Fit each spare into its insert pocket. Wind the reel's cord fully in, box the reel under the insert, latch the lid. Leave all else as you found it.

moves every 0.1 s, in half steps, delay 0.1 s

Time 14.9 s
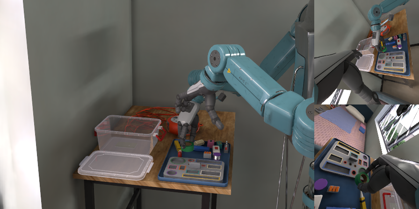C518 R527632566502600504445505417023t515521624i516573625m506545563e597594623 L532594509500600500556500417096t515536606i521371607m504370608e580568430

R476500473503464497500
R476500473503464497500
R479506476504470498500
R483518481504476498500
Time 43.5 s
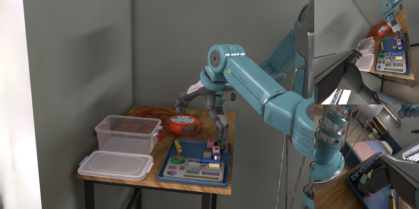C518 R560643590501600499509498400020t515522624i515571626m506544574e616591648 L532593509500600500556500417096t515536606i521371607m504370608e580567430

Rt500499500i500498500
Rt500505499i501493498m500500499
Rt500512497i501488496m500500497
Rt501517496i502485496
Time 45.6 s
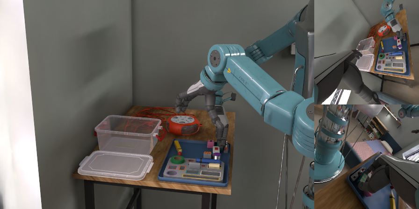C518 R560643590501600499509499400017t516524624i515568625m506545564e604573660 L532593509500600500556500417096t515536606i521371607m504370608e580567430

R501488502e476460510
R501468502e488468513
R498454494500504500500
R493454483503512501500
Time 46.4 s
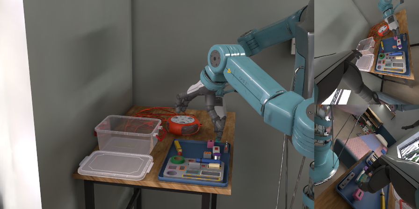C518 R557633585500600502491502400017t516524624i515568625m506545564e597562662 L532593509500600500556500417096t515536606i521371607m504370608e580568430

R480498461505536502500
R479500459505536502500
R480500461505536502500
R481500460505538502500
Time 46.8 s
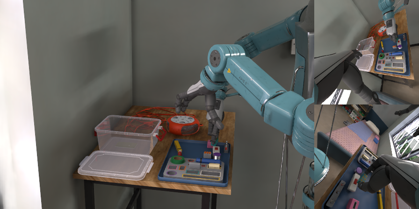C518 R552633576500600506465506406017t516524624i515568625m506545564e594565658 L532593509500600500556500417096t515536606i521371607m504370608e580568430

R480498461505538502500
R480500461505536502500t500515497m500500499
R480500461505536502500e481526454
R480500461505538502500e479524450
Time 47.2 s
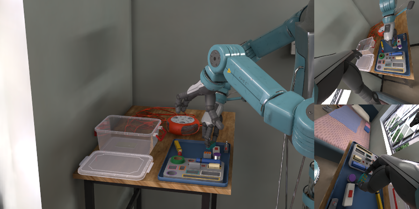C518 R548633568501599510442509419017t515524624i515568625m506545563e591572650 L532593509500600500556500417096t515536606i521371607m504370608e580568430

R480500461505538502500
R480500461505536502500
R480498461505536502500
R480500461507536501500
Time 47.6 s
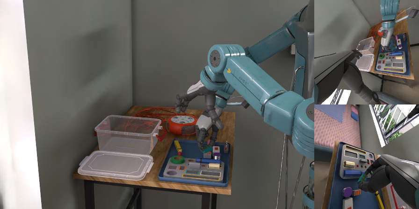C518 R543633560503599513422511438017t515524624i515568625m507545563e586577639 L532594509500600500556500417096t515536606i521371607m504370608e580567430

R480500461508536503500
R480500461506536504500
R480500461505536502500
R478500462505536502500
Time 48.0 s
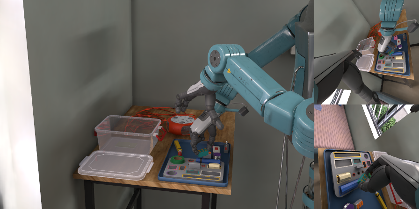C518 R539633552506598516408512462017t515524624i515568625m507545563e583581625 L532593509500600500556500417096t515536606i521371607m504370608e580567430

R478500462507536501500
R480500461507536501500e486492424
R480500461505536502500e480478424
R480500461506536504500e480472424
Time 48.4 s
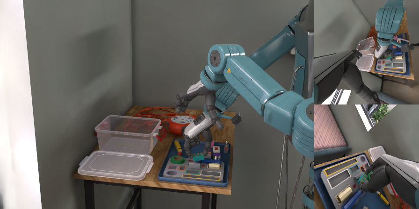C518 R534633544511598519402513488017t515524624i515568625m507545563e580582609 L532593509500600500556500417096t515536606i521371607m504370608e580567430

R481504465505532502500e483472427
R483512470505526502500e492478434
R487520479503518501500e502490452
R495522489501510502500
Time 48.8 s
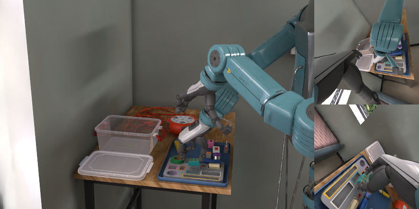C518 R531635537514597520401512511017t515524624i515568625m507545563e577576594 L532594509500600500556500417096t515536606i521371607m504370608e580567430

R499518498
hold
hold
hold
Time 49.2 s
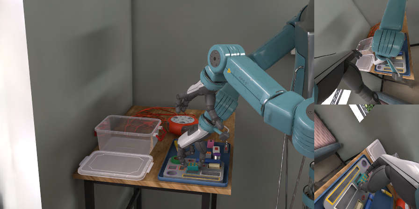C518 R530638537513597520401511513017t515524624i515568625m507545563e578576590 L532593509500600500556500417096t515536606i521371607m504370608e580567430

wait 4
R502502499496498500500
R502506499491498499500
R500508500
R499506498
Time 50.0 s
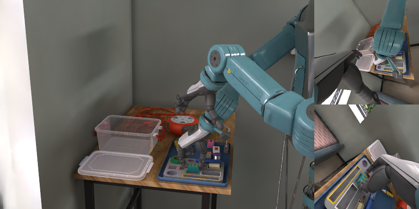C518 R530639536513598517401512512017t515524624i515568625m507545563e578577592 L532593509500600500556500417096t515536606i521371607m504370608e580567430

R499504498
R499504498
R497504499
R495502498
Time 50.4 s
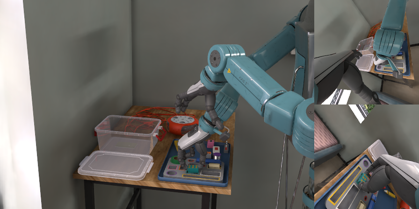C518 R530640536514598516401512512017t515524624i515568625m507545563e578578592 L532593509500600500556500417096t515536606i521371607m504370608e580567430

R495500498499500503500
R497500499493500505500
R502504504486500512500
R506506508477500518500
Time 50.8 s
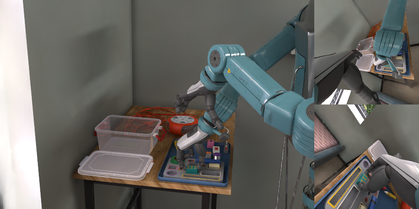C518 R529640536512598514401510512017t514524624i515568625m507545563e579578592 L532593509500600500556500417096t515536606i521371607m504370608e580567430

R508506508477500518500
R508506508480500515500
R506506504489500509500
R503504503
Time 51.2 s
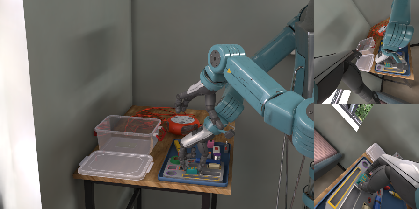C518 R530641537499600499401500511017t514524624i515568625m507545563e581583603 L532593509500600500556500417096t515536606i521371607m504370608e580567430

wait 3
Rt501512497i502489497
Rt501504499i501496499
Rt500499500i500501500
Rt500499500i500501500
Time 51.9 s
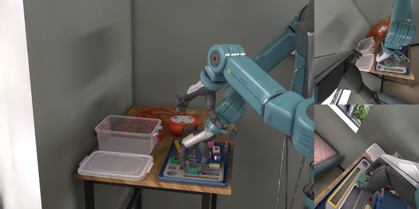C518 R531642537498600498401498511018t515524624i515568625m507545563e582584604 L532593509500600500556500417096t515536606i521371607m504370608e580567430

Rt500498500i500501500
Rt500498500i500502500
Rt500495500i500505500m500500502
Rt500496500m500499506
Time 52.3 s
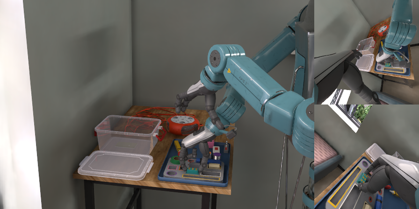C518 R531642537498600498401498511021t515522624i515571625m506545563e582584604 L532593509500600500556500417096t515536606i521371607m504370608e580567430

Rt500498500
Rm500500506
Rm500500506
Rt501500500
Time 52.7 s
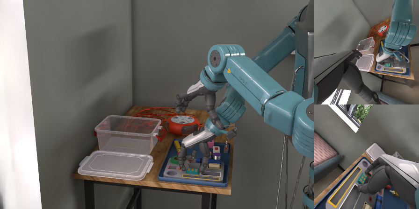C518 R531642537498600498401498511026t514518624i515575625m506544569e582584604 L532593509500600500556500417096t515536606i521371607m504370608e580567430

Rm500500503
hold
R500496500m500500501
R500478500
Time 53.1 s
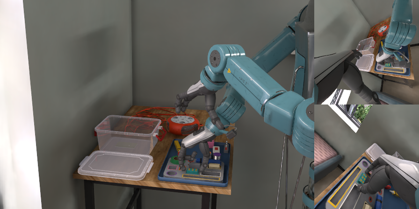C518 R531642537498600498401498511026t515518624i515575625m507544573e582584604 L532593509500600500556500417096t515536606i521371607m504370608e580567430

R502462504e487484512
R513460525e490488534
R528468551e500496558
R541482574502500499500e512504582
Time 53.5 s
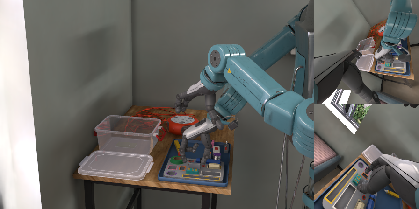C518 R532635540498600498401498511026t515518624i515575625m507544574e580582607 L532594509500600500556500417096t515536606i521371607m504370608e580567430

R548492591e521504593
R553498597502498499500e530502600
R554498599502498499500t500503500i500497500e537498600
R551504593504498498500t500505500i500495500e542494591
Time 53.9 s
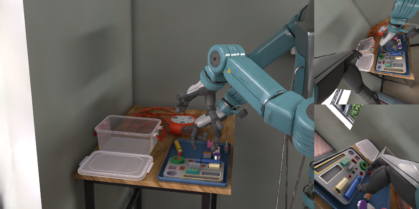C518 R543632559497600498401498510026t515519624i515575625m507544574e585582626 L532594509500600500556500417096t515536606i521371607m504370608e580567430

R548510586e542492582
R540514572i501497500e541490568
R530516557502500499500t500507499i501492499m500500498e534492551
R520514539t500501500i500498500m499500500
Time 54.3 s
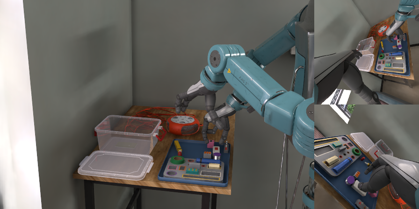C518 R552634576498600500400498509019t515523624i515570625m507544574e594581644 L532593509500600500556500417096t515536606i521371607m504370608e580567430

R514510524t500505499i500493499m500500499
R507504512t500498500i500503500m500500501
Ri500503500m500500501
hold
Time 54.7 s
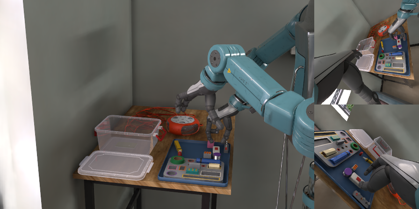C518 R555636580498600500400498509014t515526624i516567625m506543573e598580649 L532593509500600500556500417096t515536606i521371607m504370608e580567430

Rt500498501
hold
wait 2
R498510501500504500500
R498522501500508500500
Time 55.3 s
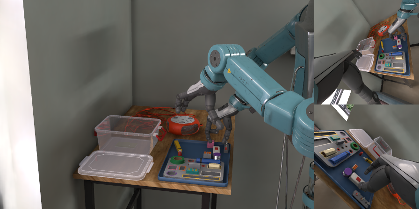C518 R555636580498600500400498510018t515523625i516569625m506543574e598580649 L532593509500600500556500417096t515536606i521371607m504370608e580567430

R500526500
R500526500
R500522500
R500518500
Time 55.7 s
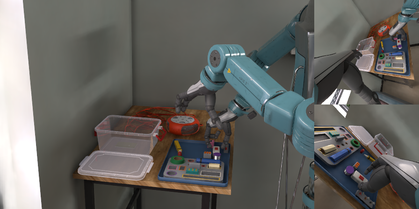C518 R555641580498600500401498513018t515524625i516569625m506543574e599582648 L532593509500600500556500417096t515536606i521371607m504370608e580567430

R500512500
hold
hold
Rt500504500i500499501
Rt500506500i500496501
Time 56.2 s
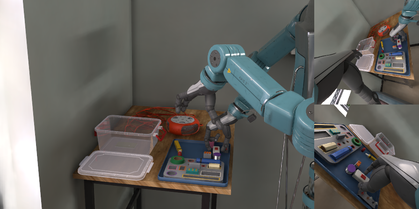C518 R555643580498600500401498513018t515524625i516570625m506543574e600583647 L532593509500600500556500417096t515536606i521371607m504370608e580567430

Rt500506500i500496500
Rt500506500i500493500
Rt500505500i500493500
Rt500503499i500496499
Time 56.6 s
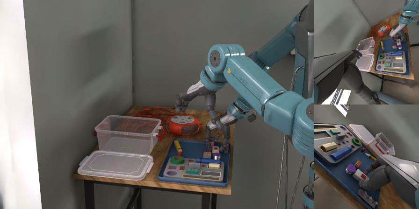C518 R555643580498600500401498513010t515529625i516566626m506543574e600583647 L532593509500600500556500417096t515536606i521371607m504370608e580567430

Rt501509497i501491497m500500498
Rt501515495i502486495m500500497
Rt501516495i502485495
Rt501517495i502484495m500500497
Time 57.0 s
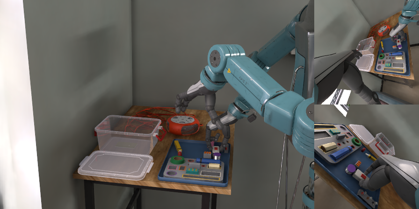C518 R555643580498600500401498513008t515530624i515564626m506544572e600583647 L532593509500600500556500417096t515536606i521371607m504370608e580567430

Rm500500497
Rm500500497
Rm500500497
hold
R500488500m500500497
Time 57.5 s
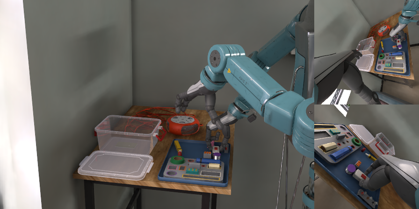C518 R555643580498600500401498513008t515531624i515564626m506544568e600583647 L532593509500600500556500417096t515536606i521371607m504370608e580567430

R500466500e490486506
R498454496500496500500m500500497e483482507
R498454486502486499500e479482502
R494466474504478498500e477482497
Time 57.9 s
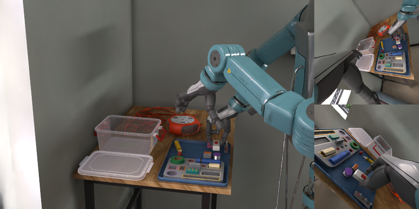C518 R555636580498600500401498510008t515531624i515564626m506544565e598581648 L532594509500600500556500417096t515536606i521371607m504370608e580567430

R493482466504470498500i503484495m500501498e475484491
R491496463504464498500
R490502461503462497500
R490500461503464497500
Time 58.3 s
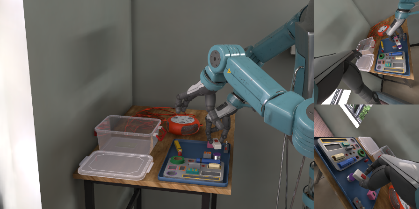C518 R553633573499600503401499487009t515531624i516564626m506545563e593578647 L532594509500600500556500417096t515536606i521371607m504370608e580568430

R492500460506464498500
R492498460504464498500
R493500462503462497500
R491500463503462497500e469476482
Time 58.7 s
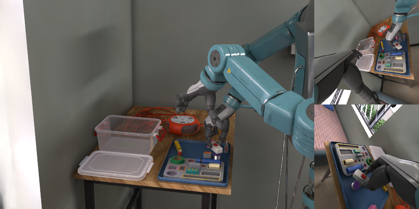C518 R551633564500600506408502462009t515531624i516564626m506545562e588575643 L532593509500600500556500417096t515536606i521371607m504370608e580567430

R490500461504464498500e467474479
R490500461504464498500
R493498462503464497500
R493500462503464497500
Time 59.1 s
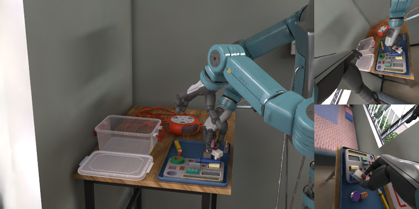C518 R549633556499600509421505438009t515531624i516564626m506545562e581570639 L532593509500600500556500417096t515536606i521371607m504370608e580567430

R490500461504464498500
R490498461504462498500
R493500462503462497500
R493500462505464496500
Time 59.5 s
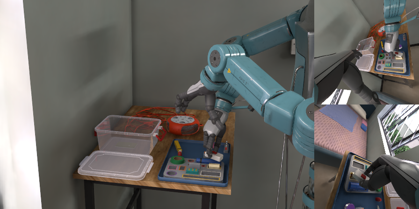C518 R547633548498599512441508420009t515531624i516564626m506545562e575566633 L532594509500600500556500417096t515536606i521371607m504370608e580567430

R492500460506464498500
R492498460504464498500
R493500462503464497500
R492504464503466497500e481476454
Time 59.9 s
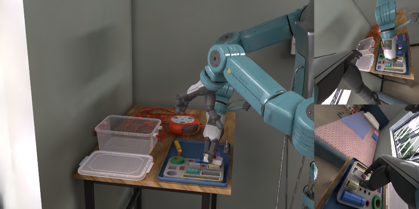C518 R545633540497599514464512407009t515531624i516564626m506545562e570561624 L532594509500600500556500417096t515536606i521371607m504370608e580567430

R493514468502472499500
R496520480502480499500
R499524492
R500518500
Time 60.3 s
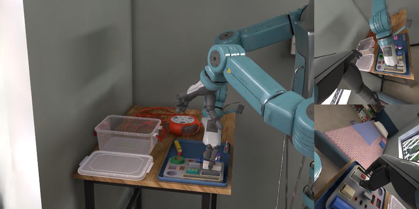C518 R544636534495599515482514403009t515531624i516564626m506545562e567558616 L532594509500600500556500417096t515536606i521371607m504370608e580567430

R501510502
hold
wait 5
R502502499
R502504499499502498500
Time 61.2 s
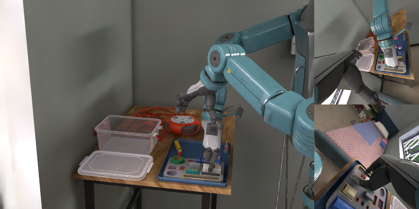C518 R544638535496599515482514403009t515531624i516564626m506545562e568560615 L532593509500600500556500417096t515536606i521371607m504370608e580567430

R502504499
R499504498
R499506498
R502506499
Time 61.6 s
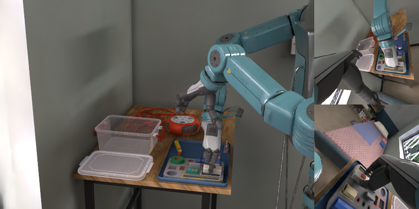C518 R544639535496599515481514403009t515531624i516564626m506545562e568560615 L532593509500600500556500417096t515536606i521371607m504370608e580567430

R504504498
R503502497
R504502494
R503502497496500500500t503516495
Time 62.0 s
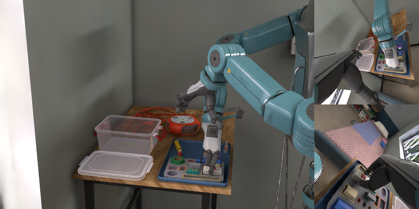C518 R545640534496599515481514403009t515531624i516564626m506545562e568561614 L532593509500600500556500417096t515536606i521371607m504370608e580567430

R501504502486500497500
R499506507478500494500
R499506509478500494500
R499504507483500496500
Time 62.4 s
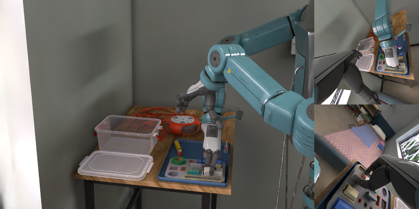C518 R545641534498600506482506402009t515531624i516564626m506545562e570563617 L532593509500600500556500417096t515536606i521371607m504370608e580567430

R498502505490500497500
R497502503
hold
hold
